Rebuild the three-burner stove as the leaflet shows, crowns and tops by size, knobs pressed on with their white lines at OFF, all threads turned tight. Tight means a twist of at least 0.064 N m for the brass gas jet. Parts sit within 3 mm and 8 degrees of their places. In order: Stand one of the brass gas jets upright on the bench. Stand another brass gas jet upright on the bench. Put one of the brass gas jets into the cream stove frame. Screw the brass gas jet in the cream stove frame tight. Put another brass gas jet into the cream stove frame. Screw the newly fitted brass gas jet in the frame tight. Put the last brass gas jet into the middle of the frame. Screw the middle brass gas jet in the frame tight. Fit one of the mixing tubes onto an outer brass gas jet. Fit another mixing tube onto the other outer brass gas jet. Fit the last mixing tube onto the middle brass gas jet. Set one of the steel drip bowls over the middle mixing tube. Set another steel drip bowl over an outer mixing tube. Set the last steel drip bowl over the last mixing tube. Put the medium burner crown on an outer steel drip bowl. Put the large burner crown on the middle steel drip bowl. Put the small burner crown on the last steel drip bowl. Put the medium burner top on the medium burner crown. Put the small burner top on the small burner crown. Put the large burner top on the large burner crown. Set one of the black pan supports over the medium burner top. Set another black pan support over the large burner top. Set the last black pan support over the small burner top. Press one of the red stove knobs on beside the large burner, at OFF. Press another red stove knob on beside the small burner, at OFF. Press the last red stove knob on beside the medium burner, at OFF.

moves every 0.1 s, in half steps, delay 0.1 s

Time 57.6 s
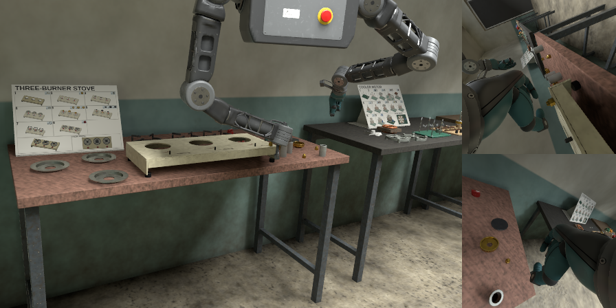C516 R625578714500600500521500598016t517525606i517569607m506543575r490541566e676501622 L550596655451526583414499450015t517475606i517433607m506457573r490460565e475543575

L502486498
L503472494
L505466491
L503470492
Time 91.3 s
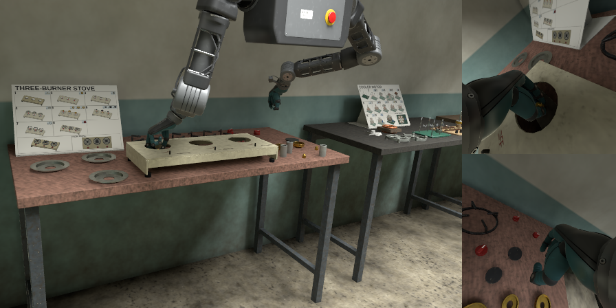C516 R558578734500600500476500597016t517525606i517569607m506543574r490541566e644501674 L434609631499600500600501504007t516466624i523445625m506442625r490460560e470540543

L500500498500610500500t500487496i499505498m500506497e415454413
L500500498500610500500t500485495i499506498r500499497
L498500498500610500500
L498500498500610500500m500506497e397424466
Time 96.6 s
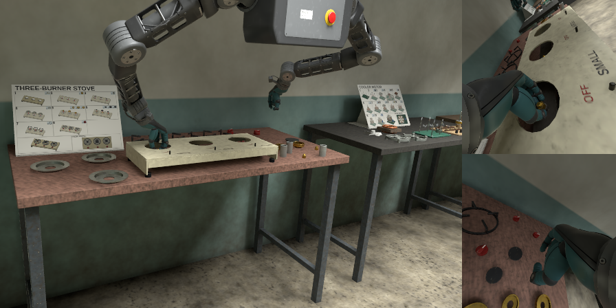C516 R558578733499600500475500597016t517525606i517569607m506543575r490541566e644501674 L433609631499600499446499416019t515470624i524436625m506436625r490459564e425506543

L500500500502458500500r500500501
L502500500500460500500e495490489
L504500500500460500500e505506477
L504500502500460500500
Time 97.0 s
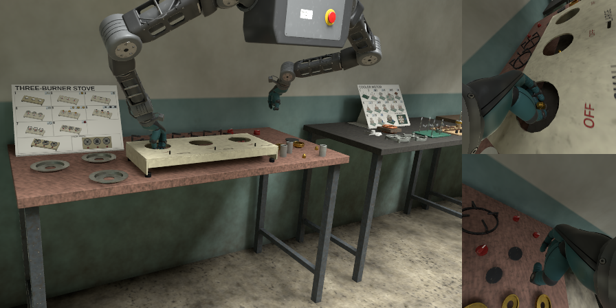C516 R558578733500600500475500597016t517525606i517569607m506543575r490541566e644501674 L434609631499600500472499404019t515470624i524436625m506436625r490460566e423502541

L500500500502458500500
L500500500502450500500
L498500500500442500500
L500502500500436500500
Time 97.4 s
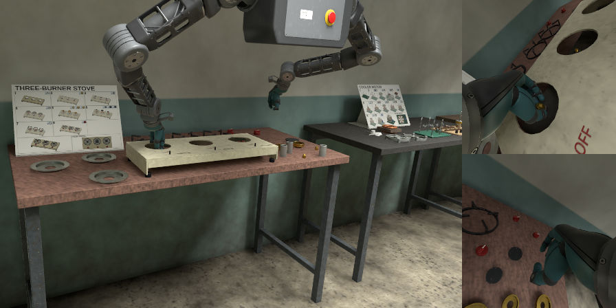C516 R558578733500600500476500597016t517525606i517569607m506543575r490541566e644501674 L434609631500600500503500400019t515470624i524436625m506436625r490460566e428509533

L498500502500424502500
L498500500500408502500
L498500500500394502500e607582500
L498500500500390502500
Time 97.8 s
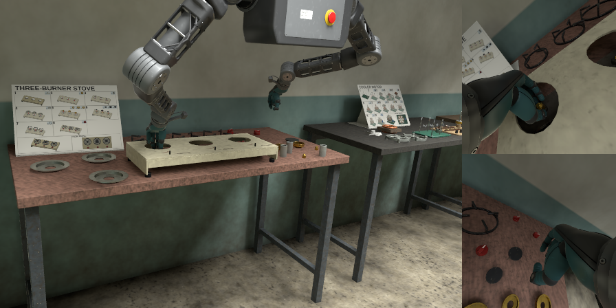C516 R558578733500600500476500597016t517525606i517569607m506543574r490541566e644501674 L434609631500600500555500417019t515470624i524436625m506436625r490460566e444523526

L498498502500388502500
L500500502500390500500e599562567
L502500504500390500500
L500500504500390500500
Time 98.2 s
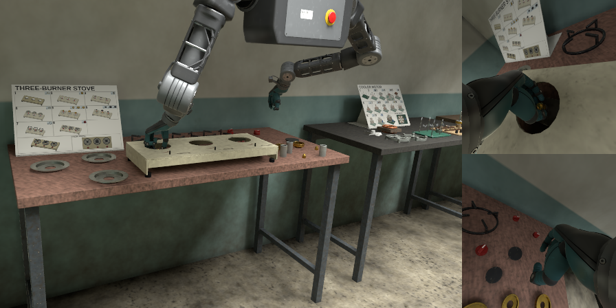C516 R558578733500600500476500597016t517525606i517569607m506543575r490541566e644501674 L433609630500600501598500478020t515470624i524436625m506436625r490460566e464537534

L504500504498406500500e553520590
L506500501498434500500t500499500e516504567
L502498500498462502500
L502500500498484500500
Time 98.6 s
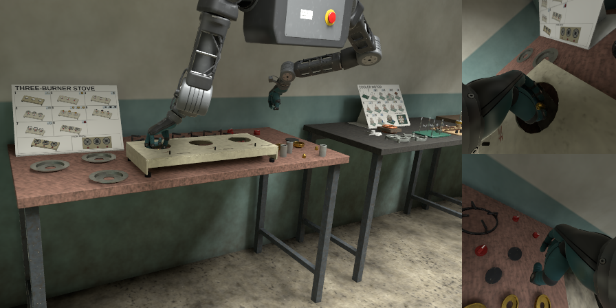C516 R558578733500600500476500597016t517525606i517569607m506543575r490541566e644501674 L433609630499600501593501536019t515470624i524436625m506436625r490460566e475541551

hold
Lm500501500
Lt500496500i500503500m500504500
hold
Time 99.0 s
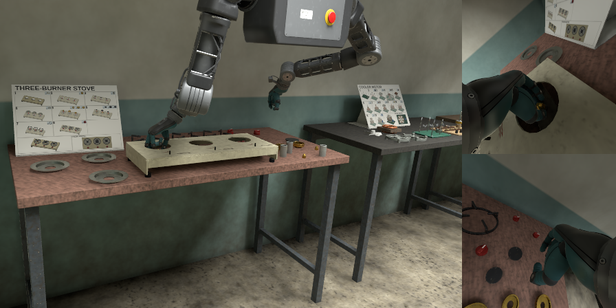C516 R558578733500600500476500597016t517525606i517569607m506543574r490541566e644501674 L434609630499600500592501538019t515470624i524436625m506437625r490460566e475541552

Lt500496500i500503500m500505500
Lt500496500i500504500m500505500
Lt500501500m500505500
Li500504501m500499500
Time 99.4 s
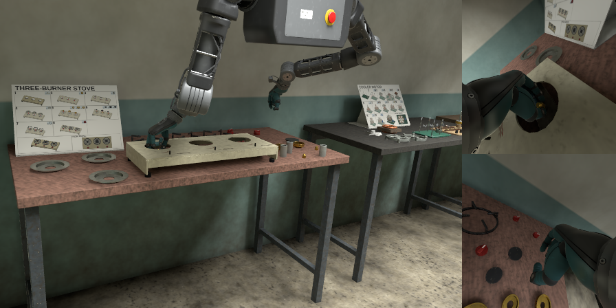C516 R558578733500600500476500597016t517525606i517569607m506543575r490541566e644501674 L434609630499600500593501538011t515467625i524440625m506441626r490460566e475541552

Li500504501
Li500505500
Li500507500
Lt500495499i499503499m500503499
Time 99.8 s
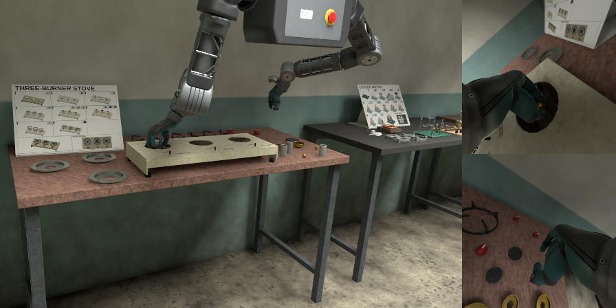C516 R558578733500600500476500597016t517525606i517569607m506543575r490541566e644501674 L434609630499600500593501538011t515468624i524444626m506440625r490460566e475541552

Lt501491498i498504498m500505498r500500497
Lt501492498i498503497
L502500500500510500500r500500497e489498489
L502500500500524500500t501491498i499504497r500500497e479496474
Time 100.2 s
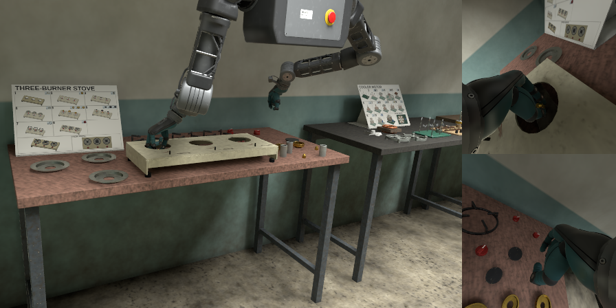C516 R558578734500600500476500597016t517525606i517569607m506543575r490541566e644501674 L434609630499600500593501538008t515467624i523446627m506442625r490459563e475541552

L498500500500552500500t501491497i499506497m500505498
L498500500500582500500r500500497
L500500498500602500500t500491497i499505498r500499497
L500498498500608500500t500489497i499505498m499505498e415454413
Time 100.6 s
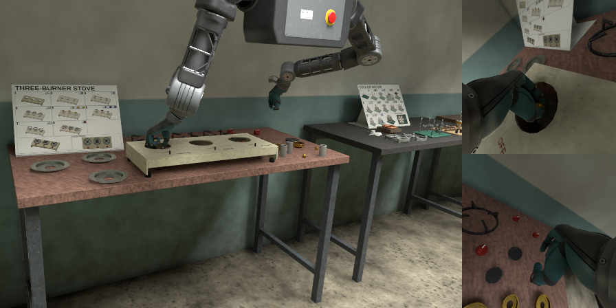C516 R558578733500600500476500597016t517525606i517569607m506543575r490541566e644501674 L434609631499600500600501497007t515466624i524446625m507442625r490459560e469540543

L500498498500610500500t500487496i499506498m499505498r500499497
L500500498500610500500t500486495m499506497
L500500498500610500500r500499498
L500500500500610498500i498508497m500507497e394416488
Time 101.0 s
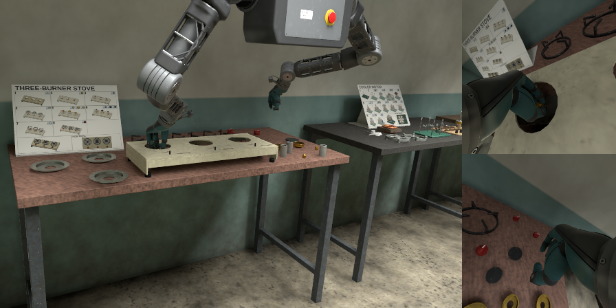C516 R558578733500600500475500597016t517525606i517569607m506543575r490541566e644501674 L434609630499600499564500423006t516465623i524446625m506442625r490458557e448526527

L498500500500600498500t500487496r500499499
L498498498502584498500
L498500500502572498500
L498500500500564498500i498506498
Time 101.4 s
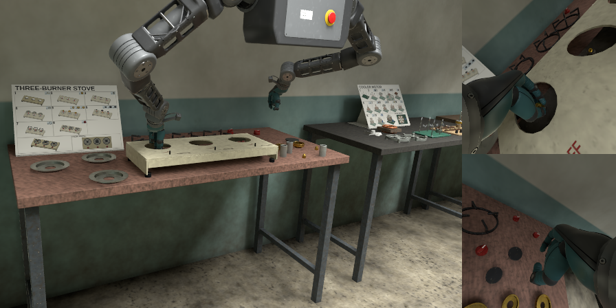C516 R558578733500600500476500597016t517525606i517569607m506543575r490541566e644501674 L434609630499600500513500401006t515465624i524447625m506442625r490457556e434515529

L498500502500552498500
L496500502500542500500
L496500502500536500500
L494500503498534500500e486478534
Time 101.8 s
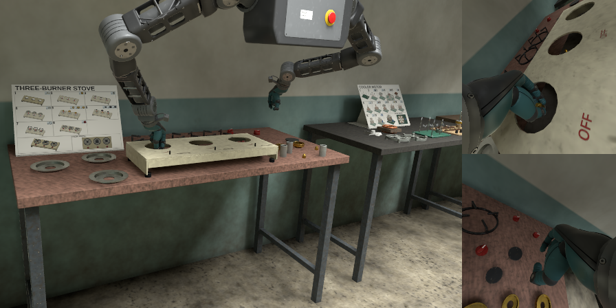C516 R558578733500600500476500597016t517525606i517569607m506543575r490541566e644501674 L434609630499600500479500402006t515466624i524446625m506443625r490457556e423502539

L494500503498534500500
L496500502500534500500t499485495
L496498504500534500500e515528494
L496498504500536500500
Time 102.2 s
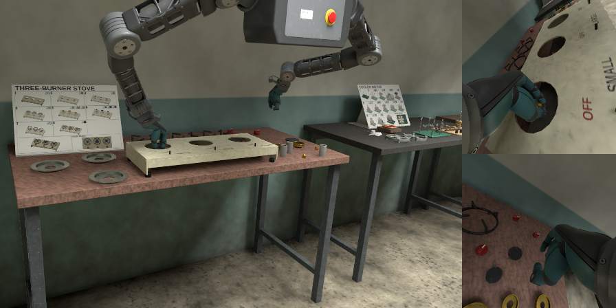C516 R558578733500600500476500597016t517525606i517569607m506543575r490541566e644501674 L434609630499600500457500410006t516466624i524446626m506443625r490457556e422501543

L496500504500556500500
L496500504500582500500
L496500504500600500500
L496498504500608500500t498486495i499506497
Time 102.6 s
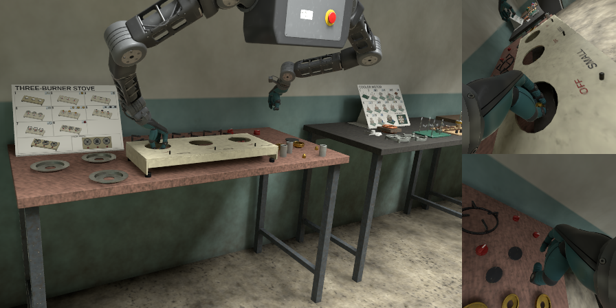C516 R558578733500600500476500597016t517525606i517569607m506543575r490541566e644501674 L434609630499600500423499437006t516465624i524446626m506443625r490457556e425506546

L497498506500610500500
L497500506500610500500
L499498506498610500500e529498609
L499498506498610502500
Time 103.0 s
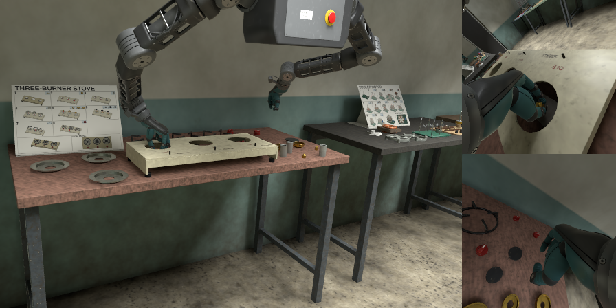C516 R558578733500600500476500597016t517525606i517569607m506543575r490541566e644501674 L434609630500600501400500506006t516465624i525445625m506442625r490457556e429510563

L501498506498592502500
L503498506498566500500
L503498506498536500500
L503498506498516500500
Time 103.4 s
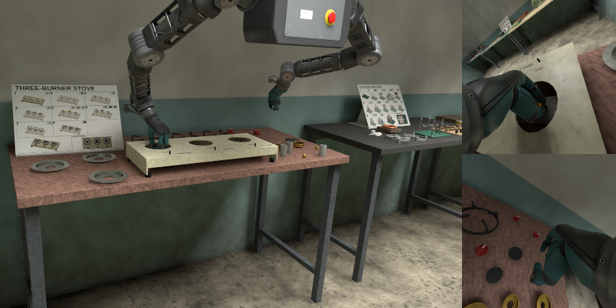C516 R558578733500600500476500597016t517525606i517569607m506543574r490541566e644501674 L434609630500600501419499558006t515465624i525445625m506442625r490457556e433509578

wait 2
Lt498491497i499504499m500505498
Lt500498500i500501500m500501500
Lt500502500i500498500m500498500
Lt500504500i500497500m500497500
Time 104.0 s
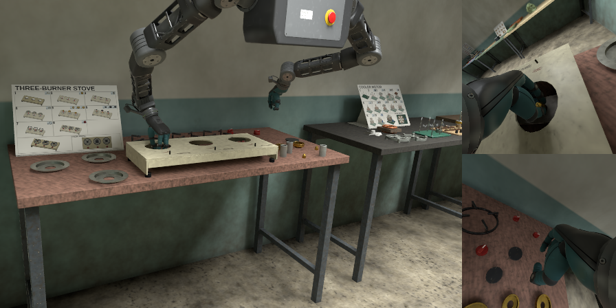C516 R558578733500600500476500597016t517525606i517569607m506543575r490541566e644501674 L434609630500600500421500561008t516466624i525445626m506441625r490457556e434509580

Lt499504500i500496500m500496500
Lm500497500
Lt499500500i500499499
Lt500499500
L500500500500496500500
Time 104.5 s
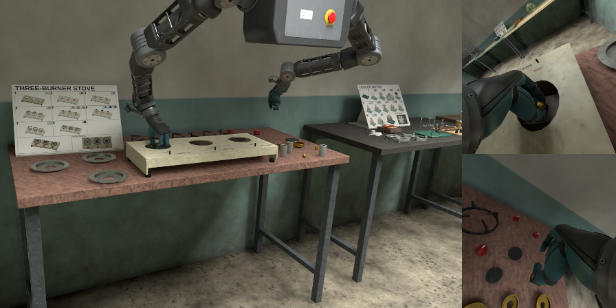C516 R558578733500600500476500597016t517525606i517569607m506543575r490541566e644501674 L434609631500600500421500561016t515469624i525440625m506437625r490457556e435509580

L500500500500482500500
L500500498500460500500
L500502498500428500500e476500448
L500502498502404500500
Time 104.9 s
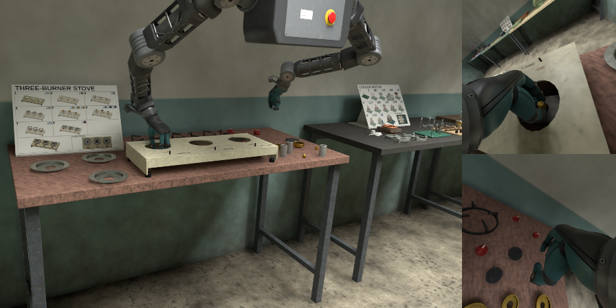C516 R558578734500600500476500597016t517525606i517569607m506543575r490541566e644501674 L434609631499600500414499551015t515468624i525440625m506437625r490457556e434509578

L500500498502394500500i500499501r500500501
L500498498502390500500
L500500500502390500500i499497500r500501502e476492400
L500500500502390498500r500501502
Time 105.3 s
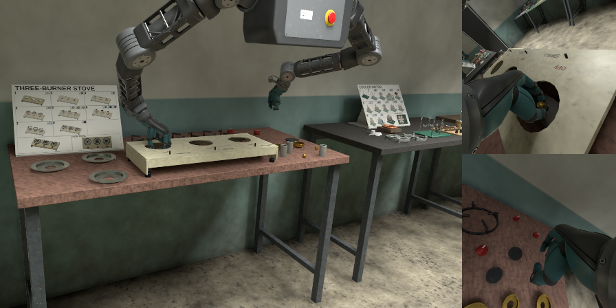C516 R558578733499600500475500597016t517525606i517569607m506543575r490541566e644501674 L434609631499600500401499484016t515469624i525439626m506437625r490457556e428510561

L502500500502392498500
L502500500502400500500e486478431
L502500500502424500500t500501500i500499500r500500501
L500498500502446500500e486474482
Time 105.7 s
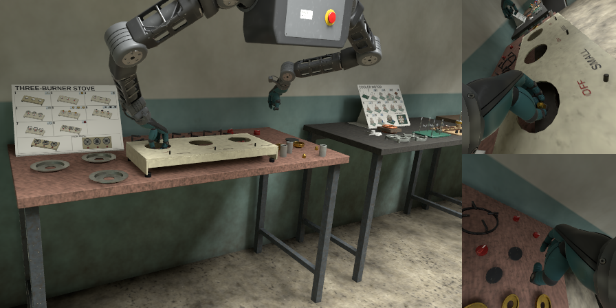C516 R558578733500600500475500597016t517525606i517569607m506543574r490541566e644501674 L434609631499600499437499422017t515469624i524437625m506437625r490458558e425506544

L500500500502458500500
L502500500500462500500
L504500500500462500500e499496488
L504500500500462500500r500501502
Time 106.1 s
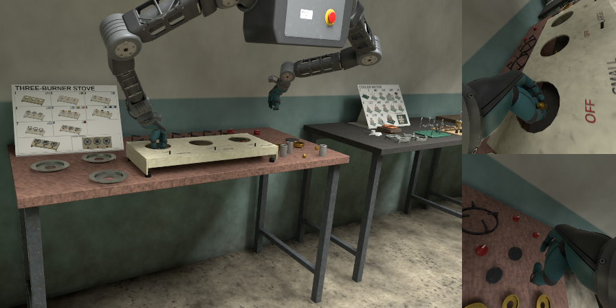C516 R558578733500600500476500597016t517525606i517569607m506543575r490541566e644501674 L433609631499600500466499406018t515470624i524436625m506437625r490458559e422502542

L502500500502460498500r500501503
L500500500502456500500
L498500500500448500500r500501503
L498502500500440500500
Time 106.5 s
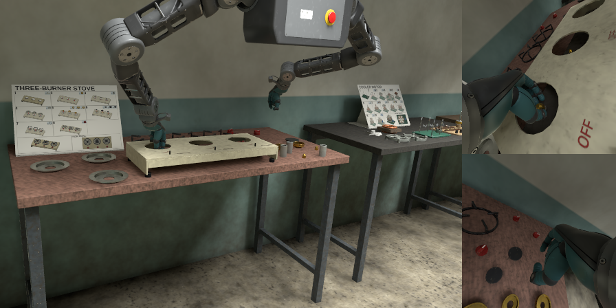C516 R558578733500600500476500597016t517525606i517569607m506543575r490541566e644501674 L434608631500600500493500400019t515470624i524436625m506437625r490459561e426506535

L498500502500432500500r500500503
L498500502500416502500r500500502
L498500500500402502500r500500502
L500500500500392502500e606582508
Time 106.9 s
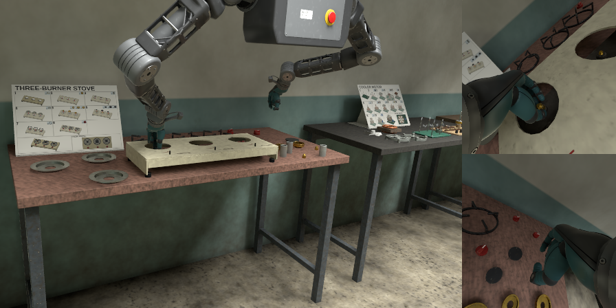C516 R558578733500600500476500597016t517525606i517569607m506543575r490541566e644501674 L434609631500600500546500411019t515470624i524436625m506437625r490460565e445524526

L498500500500390502500
L498498504500388502500
L500500502500390500500e595558573
L502500504500390500500
